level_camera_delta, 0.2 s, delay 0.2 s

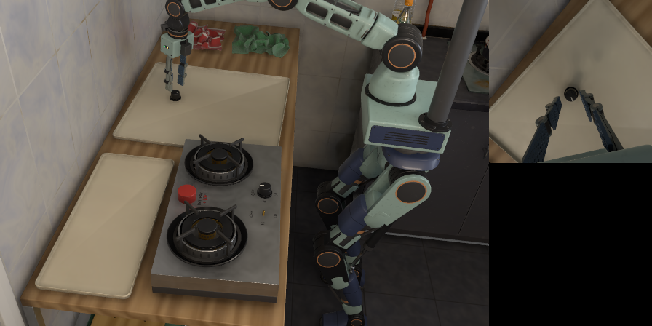R -191 914 1569, -8 99 6, 62 0 78, 45. Base. Camera 1785, 3 62 78, 100 -5 0

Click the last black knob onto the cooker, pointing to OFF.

R499502501500500501500 B500500500
